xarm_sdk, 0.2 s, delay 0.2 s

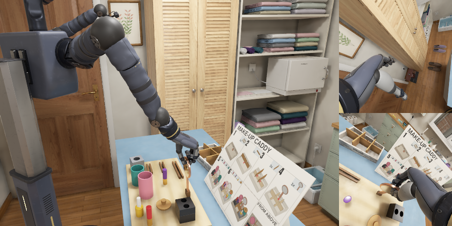R 120 -665 167, 0 0 -100, 67 -74 0, 5, tips 15 35 125, 24 55 126, 6 56 125, -10 40 66, -21 39 60. L 590 41 577, 0 0 -100, -100 0 0, 96, tips 15 12 123, 21 -106 124, 4 -106 125, -13 -107 122, -28 -104 102. Base. Camera -603 -1008 632, 82 47 -32, 49 -87 -3
right.set_servo_cartesian([120.5, -665.0, 167.4, -179.9, -0.1, 42.2])
right.set_gripper_position(46)
right.move_thumb(15.0, 35.4, 124.6)
right.move_index(24.0, 55.3, 125.9)
right.move_middle(6.4, 56.0, 125.4)
right.move_ring(-9.8, 40.0, 65.9)
right.move_little(-21.4, 39.4, 59.7)
left.set_servo_cartesian([590.3, 41.1, 576.8, 180.0, 0.0, -90.0])
left.set_gripper_position(850)
left.move_thumb(15.1, 12.0, 123.1)
left.move_index(21.1, -105.7, 124.2)
left.move_middle(4.0, -106.2, 125.3)
left.move_ring(-12.5, -106.9, 121.6)
left.move_little(-28.1, -104.4, 102.2)
base.move(0.0, 0.0, 0.0)

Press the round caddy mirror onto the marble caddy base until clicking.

right.set_servo_cartesian([120.0, -665.6, 192.5, -179.9, -0.1, 42.2])
right.set_gripper_position(0)
right.move_thumb(17.0, 54.4, 118.6)
right.move_index(21.6, 44.2, 122.3)
right.move_middle(5.5, 49.1, 121.3)
right.move_ring(-9.8, 39.9, 60.7)
right.move_little(-20.4, 40.4, 55.5)
